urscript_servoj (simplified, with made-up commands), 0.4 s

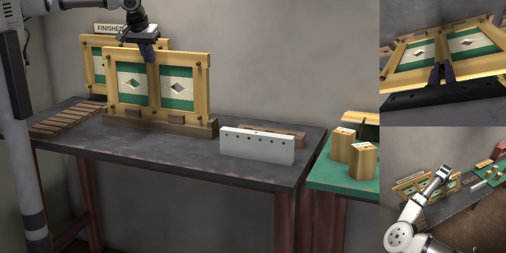R joints -47 105 87 106 94 78 118, 797 -60 259, 36 0 -93, -1 100 0, 11. Torso joints 671. Base. Camera -528 -890 630, 82 43 -37, 45 -89 -4
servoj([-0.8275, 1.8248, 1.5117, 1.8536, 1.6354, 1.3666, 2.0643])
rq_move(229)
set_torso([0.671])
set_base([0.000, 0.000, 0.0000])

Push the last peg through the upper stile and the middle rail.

servoj([-0.8392, 1.8292, 1.5063, 1.8815, 1.6355, 1.3681, 2.0457])
rq_move(254)
